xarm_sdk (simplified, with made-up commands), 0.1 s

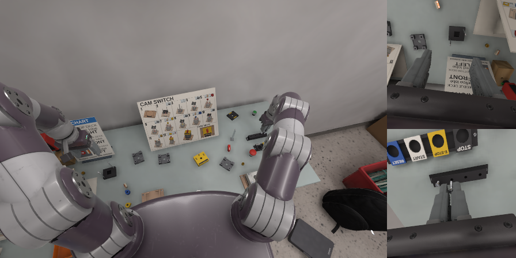R 509 -480 92, 1 -1 -100, -10 99 -1, 8. L 370 376 277, 1 0 -100, -6 100 0, 64. Base. Camera 15 -9 891, 56 -7 -82, -12 -99 0
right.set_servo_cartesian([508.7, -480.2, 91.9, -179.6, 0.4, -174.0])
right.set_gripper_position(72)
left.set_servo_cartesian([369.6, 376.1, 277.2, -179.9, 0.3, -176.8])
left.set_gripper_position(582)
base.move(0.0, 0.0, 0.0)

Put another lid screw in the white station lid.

right.set_servo_cartesian([465.4, -485.4, 110.5, -179.9, 0.1, -174.0])
right.set_gripper_position(3)
left.set_servo_cartesian([369.2, 376.2, 277.3, -179.9, 0.4, -176.8])
base.move(0.1, 0.1, 0.0)
